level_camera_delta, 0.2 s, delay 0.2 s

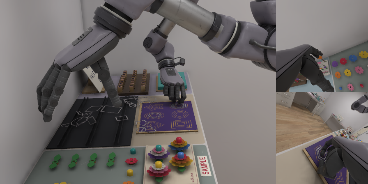R 110 498 1419, -7 99 -13, 32 -10 -94, 4, tips 15 33 108, 22 60 110, 5 44 74, -11 40 66, -27 38 59. L -109 217 641, 0 100 0, 97 0 22, 96, tips 15 12 123, 26 -105 124, 5 -106 125, -16 -106 122, -40 -102 103. Base. Camera 500, -2 30 95, 100 7 0

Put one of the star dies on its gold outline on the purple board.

R495484494500496501499t500501500i500500500m500500500r500500500l500500500
